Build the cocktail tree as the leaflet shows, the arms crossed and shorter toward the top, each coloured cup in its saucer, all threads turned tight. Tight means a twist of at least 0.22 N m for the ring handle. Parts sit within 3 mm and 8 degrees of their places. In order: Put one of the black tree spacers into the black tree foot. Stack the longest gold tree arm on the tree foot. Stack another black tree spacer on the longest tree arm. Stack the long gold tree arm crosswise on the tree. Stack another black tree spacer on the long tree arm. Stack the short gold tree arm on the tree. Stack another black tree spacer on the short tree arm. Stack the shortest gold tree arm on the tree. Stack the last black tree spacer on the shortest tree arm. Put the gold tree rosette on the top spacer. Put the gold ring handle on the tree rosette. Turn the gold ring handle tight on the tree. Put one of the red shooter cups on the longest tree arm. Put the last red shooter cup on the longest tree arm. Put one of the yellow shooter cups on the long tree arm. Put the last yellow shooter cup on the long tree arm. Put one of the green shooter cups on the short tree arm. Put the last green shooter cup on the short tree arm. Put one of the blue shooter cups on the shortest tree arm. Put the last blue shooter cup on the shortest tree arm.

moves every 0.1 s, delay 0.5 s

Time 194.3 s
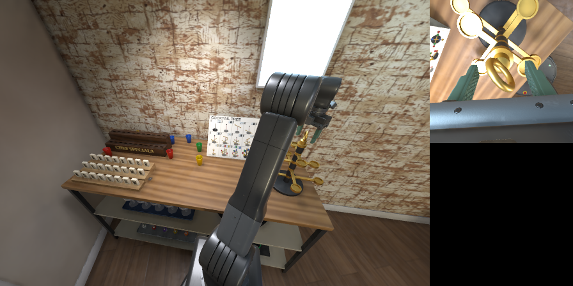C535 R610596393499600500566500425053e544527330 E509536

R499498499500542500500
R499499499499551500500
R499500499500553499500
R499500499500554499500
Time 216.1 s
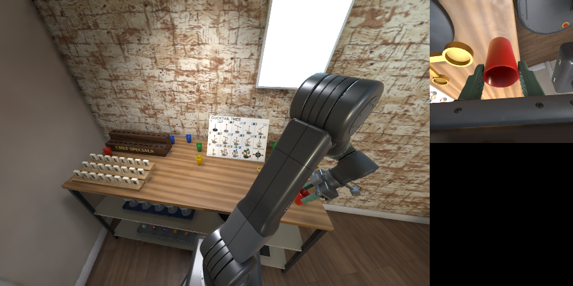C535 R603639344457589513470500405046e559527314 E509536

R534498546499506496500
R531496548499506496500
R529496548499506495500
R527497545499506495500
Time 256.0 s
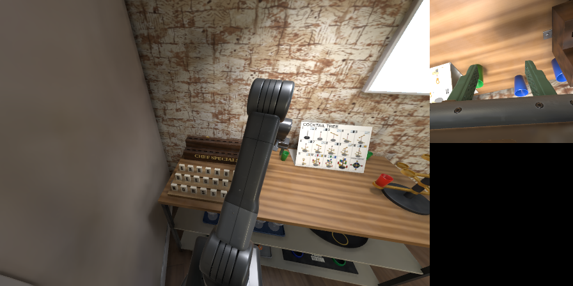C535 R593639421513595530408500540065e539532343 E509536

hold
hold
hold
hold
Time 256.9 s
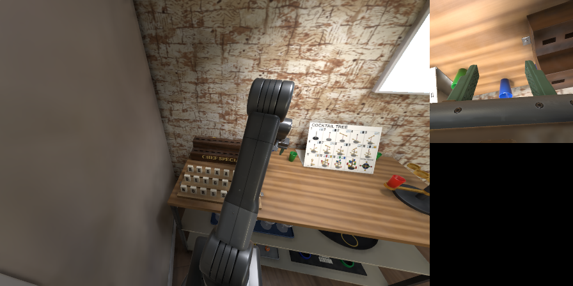C535 R593640421513595530408500540065e538532343 E509536

R460495535501496500500
R458495536501496500500
R457496537500496500500
R457496537500496500500
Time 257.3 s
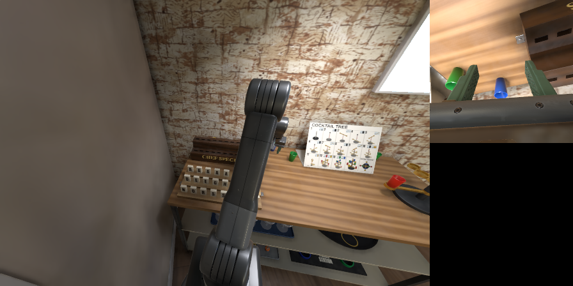C535 R585639428513595530408500539065e534533346 E509536

R458497537500495500500
R458497536500495500500
R458498537500495500500
R458500537501495501500
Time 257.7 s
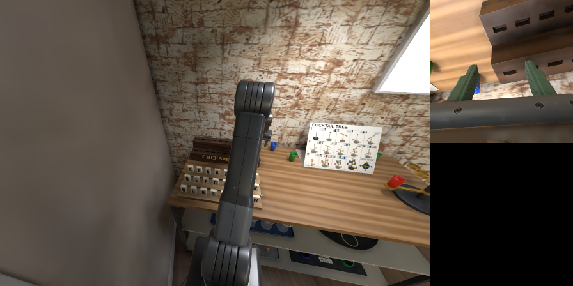C535 R569637442511595531406500534065e527537353 E509536

R458502536501496501500
R458504535501497500500
R457508534
R457513531501498500500
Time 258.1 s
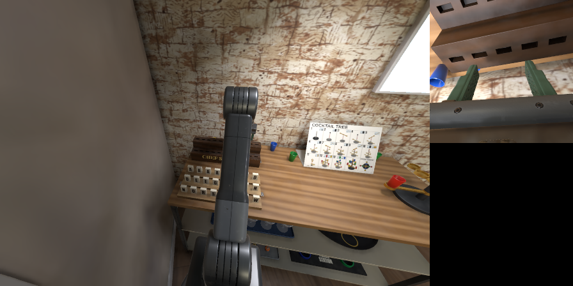C535 R551636458509595530404501528065e519543361 E509536

R457518528501497500500
R457521526500497500500
R458523525499497501500
R461522522499497501500
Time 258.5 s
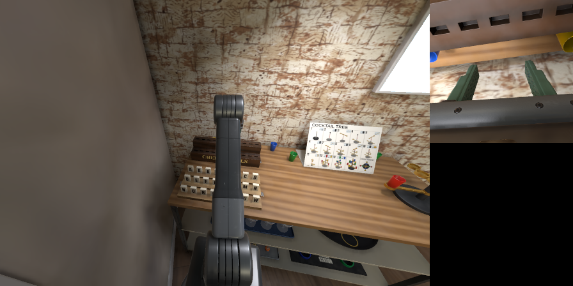C535 R531639476508595531403500522065e511554371 E509536

R466520518500497500500
R476513512500498500500
R486508506
R495503502500499501500
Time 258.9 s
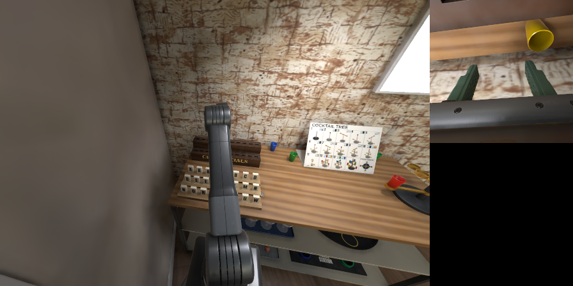C535 R514646486507595531402501519065e502569380 E509536

hold
hold
hold
hold
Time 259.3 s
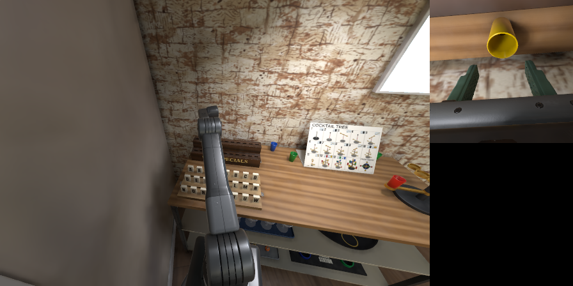C535 R502654493505595530401501515065e496581385 E509536

hold
R502498499
hold
hold
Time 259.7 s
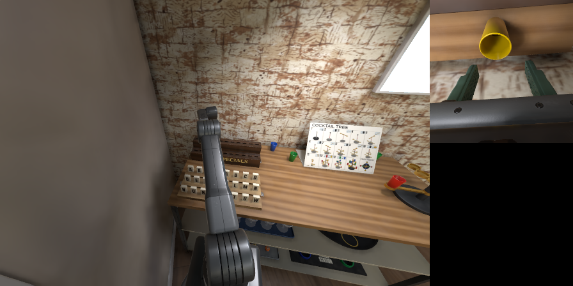C535 R501655494504595530401500515065e496581385 E509536

hold
R501501496
R501504492501500500492
R502508490
R502512490
R502516493
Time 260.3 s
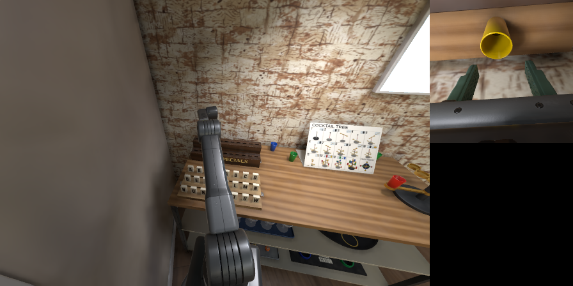C535 R501654494504595530401500515065e496581385 E509536

R501518496
R500516498
R500510499
R500504499
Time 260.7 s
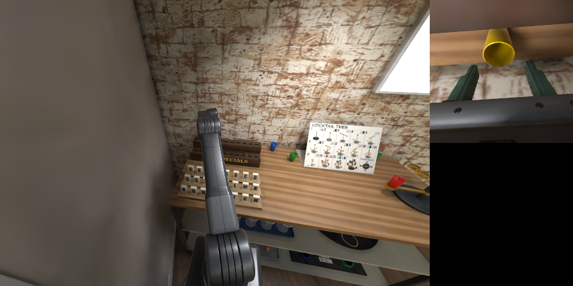C535 R502658491504595531401500515065e496577383 E509536

hold
hold
R501498499500500500483
hold
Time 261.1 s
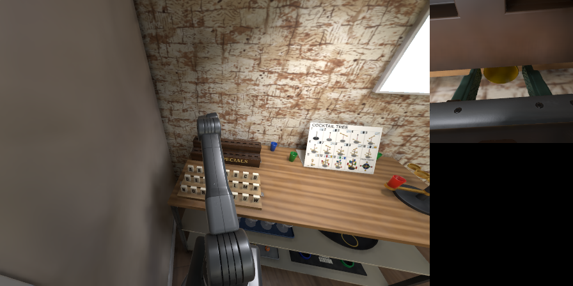C535 R502665490504595531401500515057e496579384 E509536

hold
hold
hold
hold
hold
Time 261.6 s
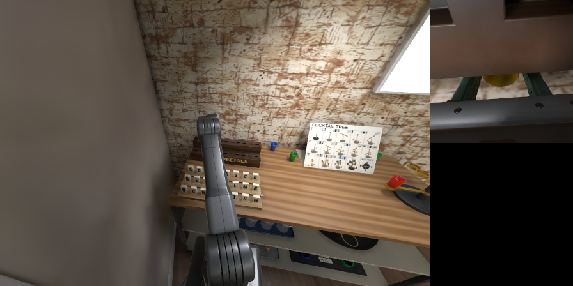C535 R502665490504595531401500515057e496579384 E509536

hold
R500493499
R500486499500501500500
R501473499500505500500
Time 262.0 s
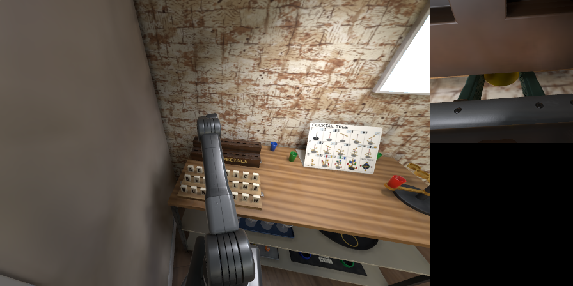C535 R502665490504595531401500515046e496579384 E509536

R502463499500509500500
R502457499500513499500
R501456498500517500500
R501455498500519500500
R503455498500519500500
R506460496500519500500
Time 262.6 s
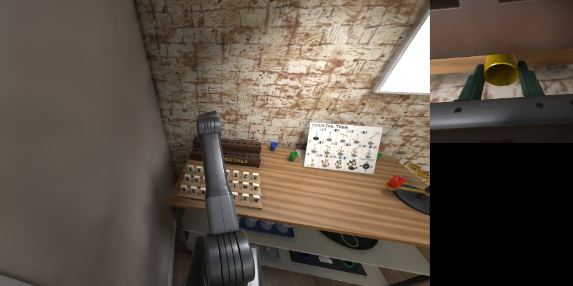C535 R502657490506595530402500520046e496575383 E509536

R510465492500519500500
R514471488500519499500
R518475486500519500500
R522480483500519500500
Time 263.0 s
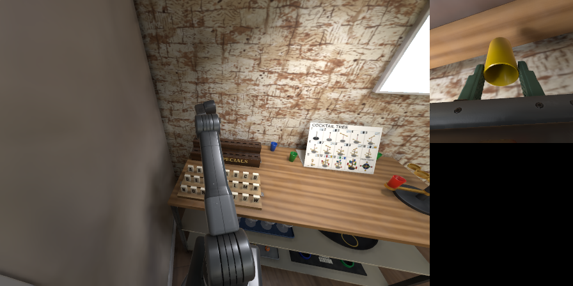C535 R502639490514595528410500543046e494573381 E509536

R524483481500519500500
R526487479500519500500
R527489478500519500500
R530491476500519500500
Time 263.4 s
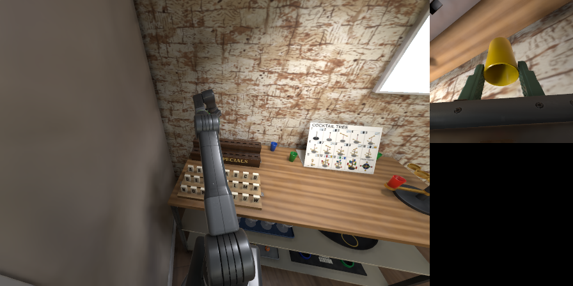C535 R508624486522595522428500570046e495571380 E509536

R531493475500519500500
R532495473500519500500
R533497473500519500500
R534499472500519500500
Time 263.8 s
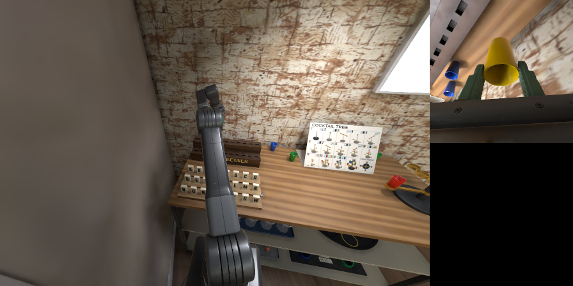C535 R517618479527595516448500585046e499563376 E509536

R535500471499519500500
R536501470499519500500
R536501471500519499500
R536501471500519499500
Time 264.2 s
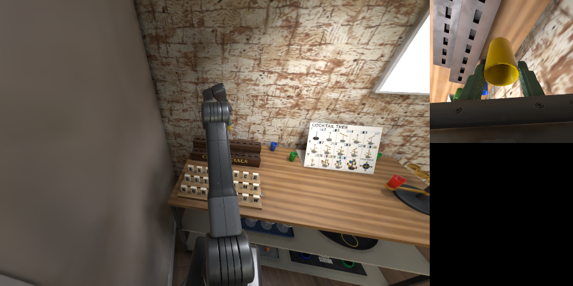C535 R530616468530595508474500597046e505554371 E509536

R535501471500519500500
R535501470500519500500
R535501470500519500500
R535501471500519500500
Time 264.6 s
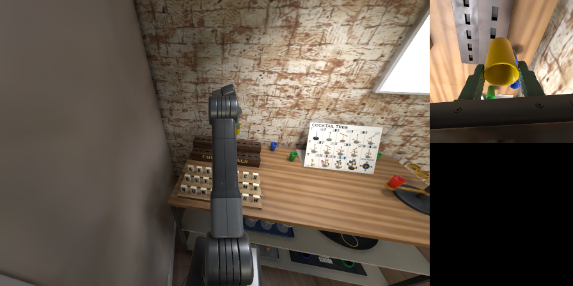C535 R545617456531595499502500600046e512548366 E509536

R534501472500519500500
R531501473499517500500
R528501477499515500500
R520500483500511500500
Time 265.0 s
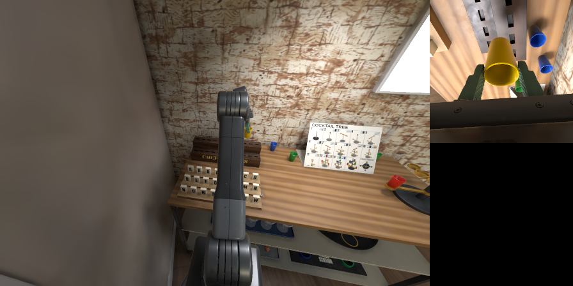C535 R562617443530595490534500594046e520544362 E509536

R512500489500507499500
R504499494500503499500
R501499498500501500500
hold
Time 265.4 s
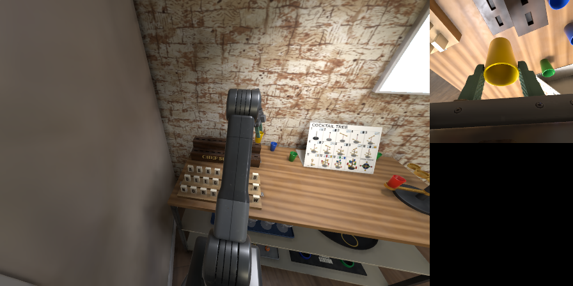C535 R576618432525595482557501582046e527542359 E509536

hold
hold
hold
R499499499
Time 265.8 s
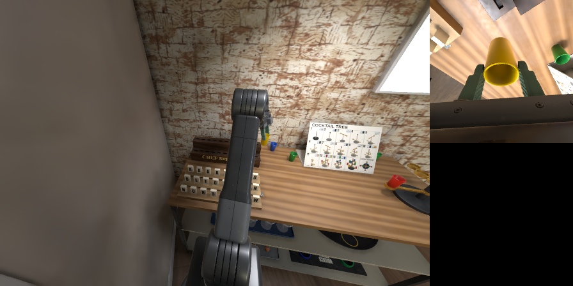C535 R579618429525595480562500578046e529542358 E509536

R498499499
hold
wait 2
B500498500
B500494500
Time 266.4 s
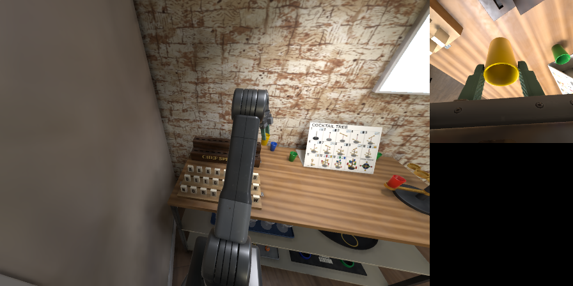C535 R579618429524595480562500578046e529542358 E509536

B500487500
B500480500
B499474500
B499468500
B499462500
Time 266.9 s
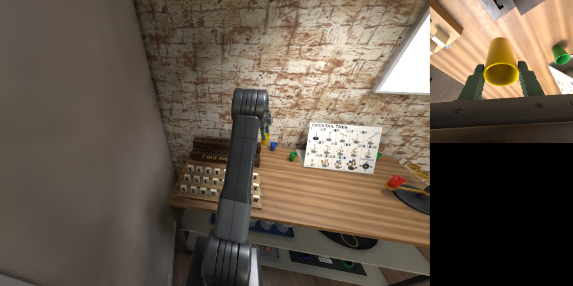C535 R579618429525595480562500578046e529542358 E509536

B499456500
B499451500
B499446500
B499442500
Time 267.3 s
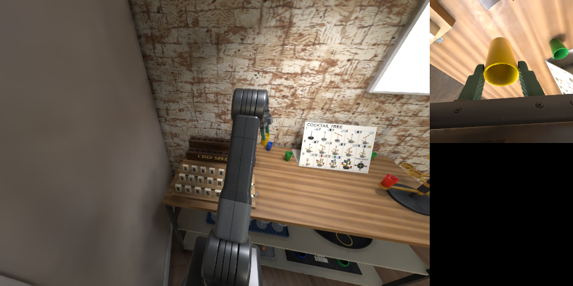C535 R579618429525595480562500578046e529542358 E509535

B499438500
B499434500
B499431500
B499429500
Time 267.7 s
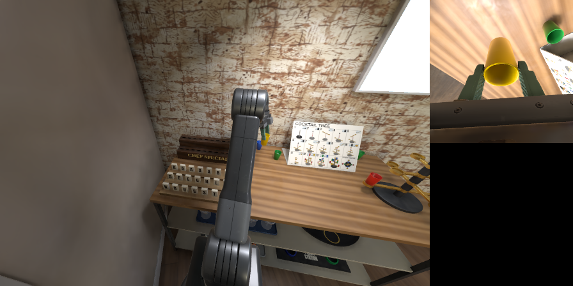C535 R579618429525595480562500578046e529542358 E509536

B499428500
B499427500
B498426500
B498426500
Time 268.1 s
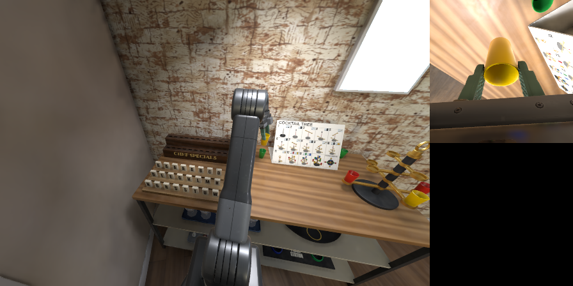C535 R579618429525595480562500578046e525542359 E509536

B499427500
B499429500
B499431501
B499434501
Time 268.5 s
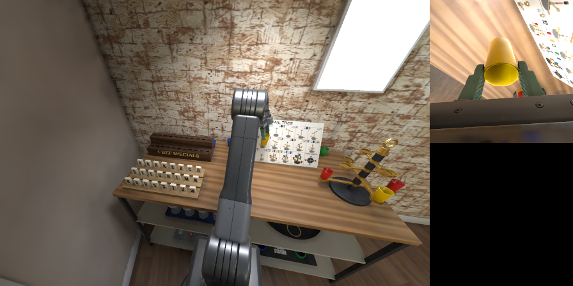C535 R579618429524595480562500578046e525542359 E509535

B499437500
B498440499
B498444500
B499449500
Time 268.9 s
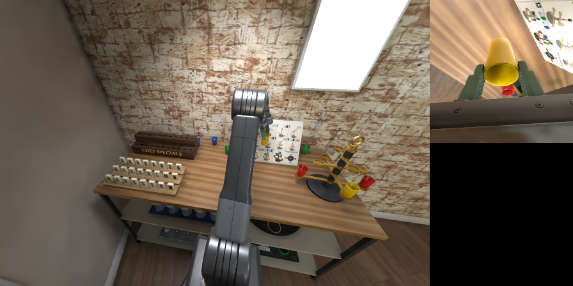C535 R579618429524595480562500578046e525542359 E509536

B500455500
B500460500
B499466500
B499472500
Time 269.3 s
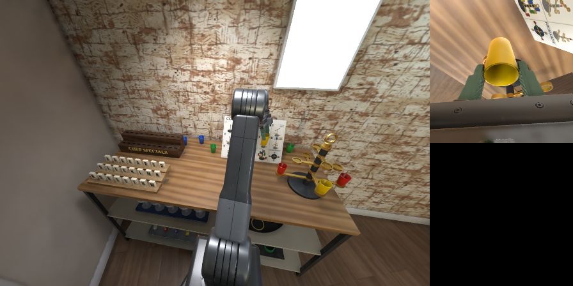C535 R579618429524595480562500578046e526542359 E509536

B500479500
B500485500
B500492500
hold
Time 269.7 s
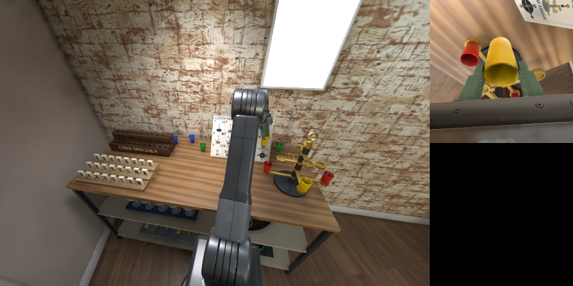C535 R579619429524595480562501578046e527542359 E509535

hold
hold
hold
hold
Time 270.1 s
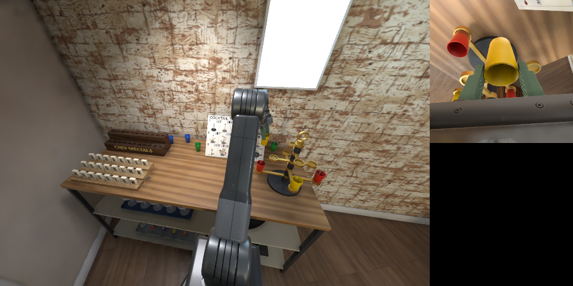C535 R579619429524595480562501578046e528542358 E509536

R503500499500502500500
R507502499500505500500
R514505499500509499500
R521508499499512499500
R529509499499515499500
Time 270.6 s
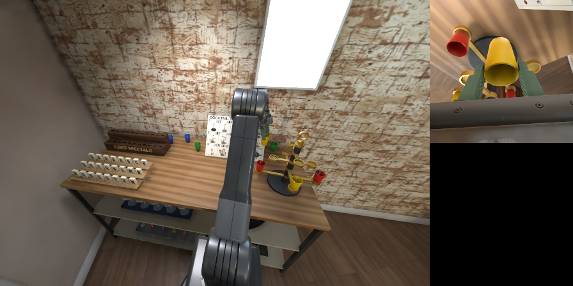C535 R579618429524595480562500578046e529542358 E509536

R534509500500517499500
R537508500501516500500
R539507499501515500500
R536504496502515501500
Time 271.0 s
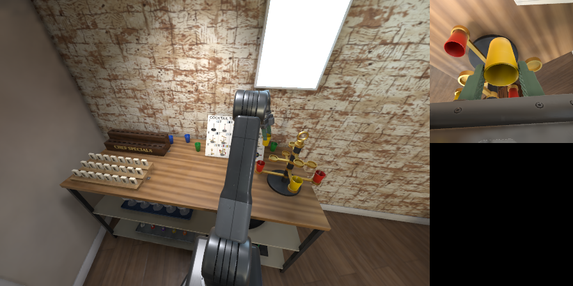C535 R583620429523595478569500572046e533546362 E509536

R530502494503515501500
R525501492502515500500
R521503491500516499500
R515508493499514499500
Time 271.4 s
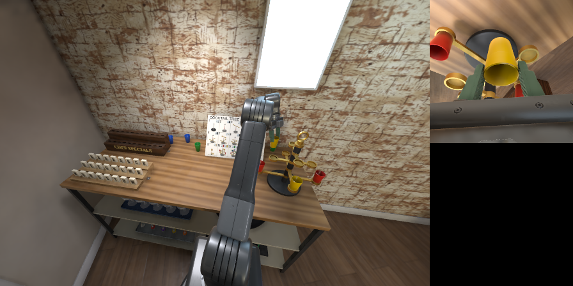C535 R598624429517595473584500554046e543557367 E509536

R511511494499510500500
R505512496499506500500
R502510498
R499505499
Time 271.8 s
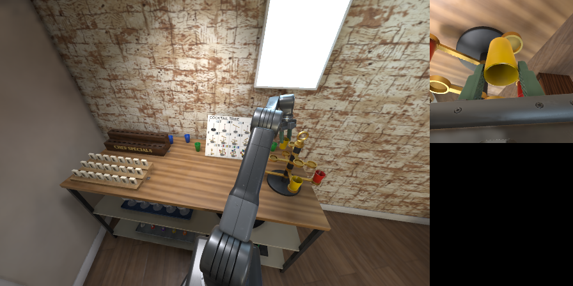C535 R612626427509595472595500530046e552565369 E509536

hold
hold
R499499499
hold
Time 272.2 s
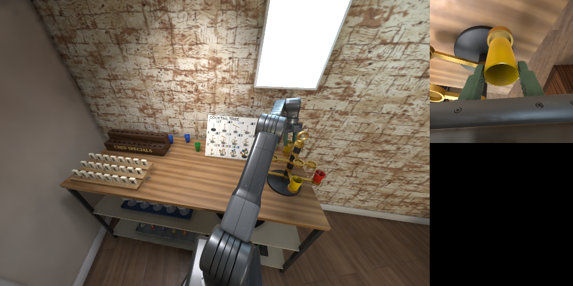C535 R615631425506595469598500520046e555570370 E509536

R499499498
hold
R498499498
R498501498
R499503499
R499504499
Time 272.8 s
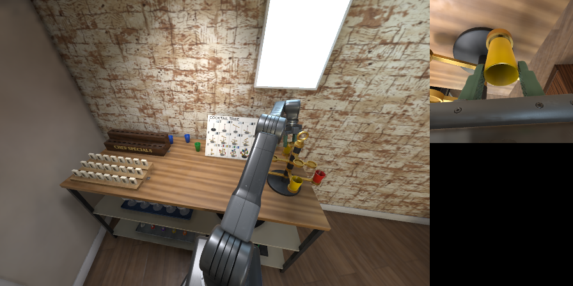C535 R616632425506595469598500520046e555569370 E509536

R499504499
R499504499
R499503499
R499502499500501500517
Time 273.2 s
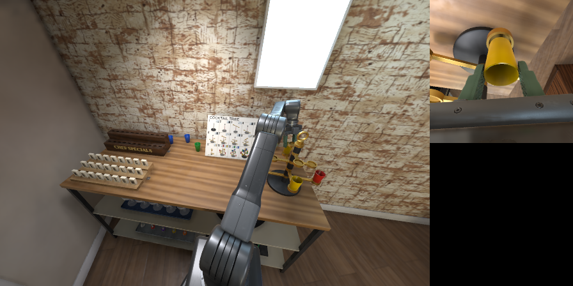C535 R615632425506595469598500520046e555569370 E509536

hold
hold
hold
hold
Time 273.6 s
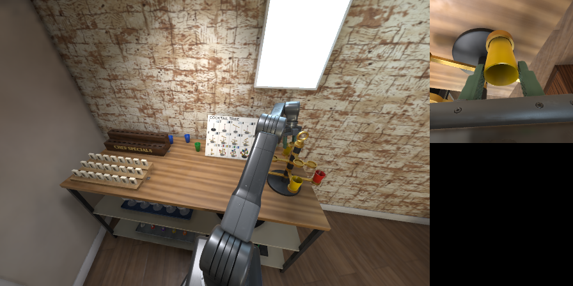C535 R616635425506595469598500520046e556569370 E509536

hold
hold
hold
hold
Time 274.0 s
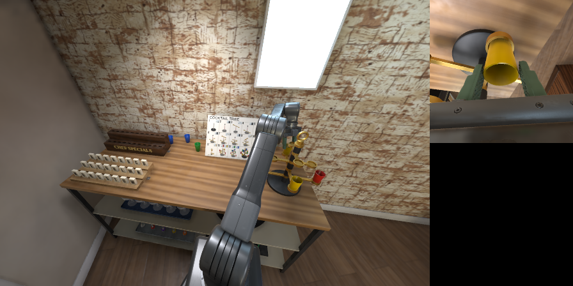C535 R616635425506595469598500519063e556569370 E509536

R498499499
hold
hold
R498499499
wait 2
R499493499
R499486499
R495480499501498500500
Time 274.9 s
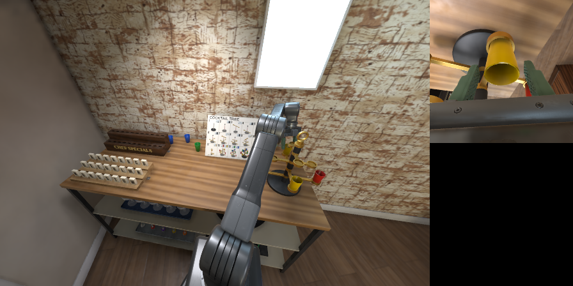C535 R615635425506595469598500519063e555569370 E509536

R490478498501496500500
R478481497500492499500
R467487496499488499500
R454492496500484500500
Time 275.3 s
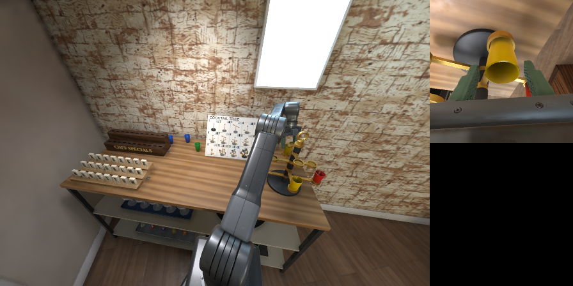C535 R615632425506595469598500519063e555569370 E509536

R448496495501483501500
R444499495501482501500
R444502496501482501500
R444504497502482501500
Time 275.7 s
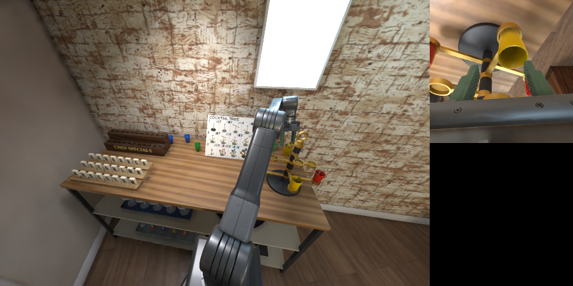C535 R607625424510595470595499530063e548558366 E509536

R444505497502483502500
R443506497502483502500
R444507497502483502500
R444506497502483502500
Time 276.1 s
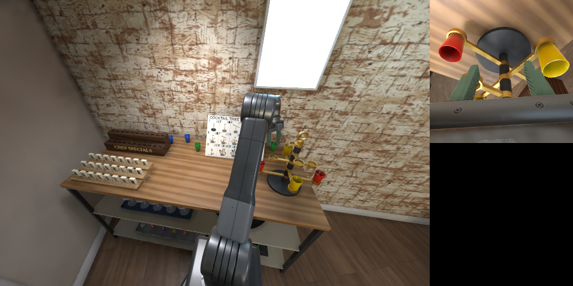C535 R581625422517596476582500557063e534543358 E509536

R444506497502483503500
R444507497501483503500
R444508497501483503500
R444508498501483503500
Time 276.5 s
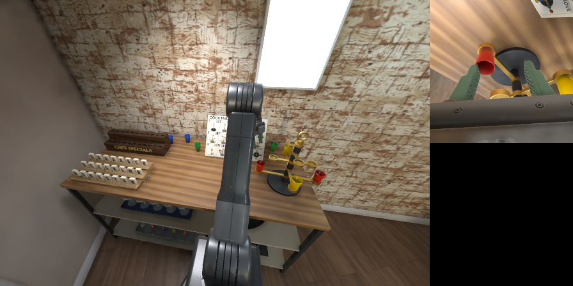C535 R560628422520596483567499574063e521535351 E509536

R444507498501483503500
R444508500501483502500
R445509503501482502500
R447510510500481502500
